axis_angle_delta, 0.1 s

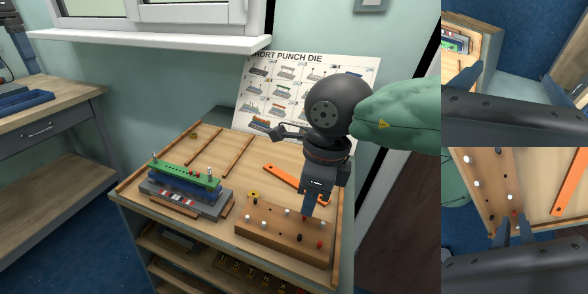R 643 -212 88, 0 0 -100, 100 -8 0, 17. L 590 403 324, 0 0 -100, 0 100 0, 110. Base. Camera 309 -171 431, 76 32 -56, 37 -93 -3

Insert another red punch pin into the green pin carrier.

right position: 0.0 0.1 -0.4; rotation: -0.64 -0.68 -0.36 0.2
left position: 0.0 0.1 0.0
base: 0.0 0.0 0.0
